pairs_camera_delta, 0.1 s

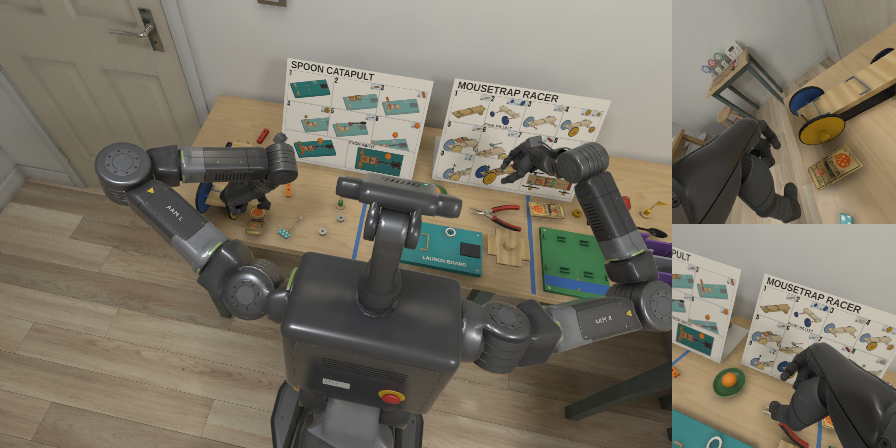R 427 -130 1081, -42 44 80, 20 -81 55, 19, tips 15 23 124, 15 71 126, 6 43 74, -10 41 66, -22 40 59. L -227 -42 1098, -3 56 83, 100 8 -2, 33, tips 15 -14 110, 15 -80 110, 6 -44 74, -10 -40 66, -22 -39 60. Base. Camera 1023, 2 -56 -83

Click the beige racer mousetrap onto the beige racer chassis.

R: position x=+0 y=+0 z=+0 grip=-1 thumb thumb_x=+0 thumb_y=+0 thumb_z=+0 index index_x=+0 index_y=+0 index_z=+0 middle middle_x=+0 middle_y=+0 middle_z=-1 ring ring_x=+0 ring_y=+0 ring_z=+0 little little_x=+0 little_y=+0 little_z=-1 | L: position x=-4 y=+20 z=+33 rotation rx=+0.1 ry=+0.1 rz=-0.1 grip=+1 thumb thumb_x=+0 thumb_y=+0 thumb_z=+0 index index_x=+0 index_y=-1 index_z=+1 middle middle_x=+0 middle_y=+0 middle_z=+0 ring ring_x=+0 ring_y=+0 ring_z=+1 little little_x=+0 little_y=+0 little_z=+0 | base forward=+0 left=+0 turn_left=+0.0
